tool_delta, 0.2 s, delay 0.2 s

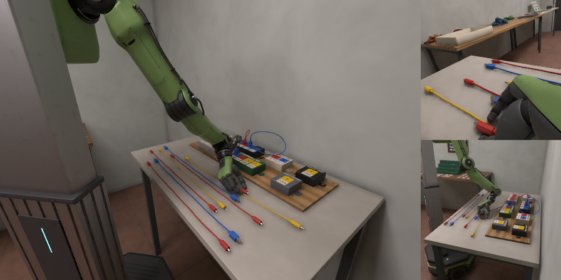R 109 445 635, 59 73 -34, -51 0 -86, 13, tips 16 27 124, 16 66 125, 7 44 74, -10 40 66. Base. Camera 1258, -1 36 93, 100 2 0

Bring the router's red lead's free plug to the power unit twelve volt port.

R499500502500500500487t501516496i502485496m500500497r500500497
